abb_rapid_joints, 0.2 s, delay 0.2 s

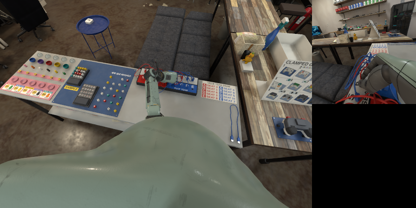R joints -18 26 66 -51 -72 130, 774 45 71, 68 0 -74, 0 -100 0, 0, tips 22 45 148, 22 67 150, 8 52 84, -13 49 75. Torso joints 616. Base. Camera 90 15 847, 46 11 -88, 23 -97 0
MoveAbsJ [-17.6,25.6,66.5,-50.7,-71.9,130.0], vmax, fine, tool0;
g_MoveTo 0.0;
Set_thumb [22.3,45.0,148.2];
Set_index [21.9,66.7,149.6];
Set_middle [7.8,52.5,83.5];
Set_ring [-13.3,49.1,74.6];
Set_torso [616.4];
Set_base [0.0,0.0,0.0];

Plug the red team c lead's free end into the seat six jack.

MoveAbsJ [-17.6,25.6,67.6,-50.2,-73.0,128.8], vmax, fine, tool0;
g_MoveTo 13.7;
Set_thumb [19.1,33.6,149.1];
Set_index [20.2,80.7,149.9];
Set_middle [7.8,51.4,88.9];
Set_ring [-13.3,48.1,79.6];
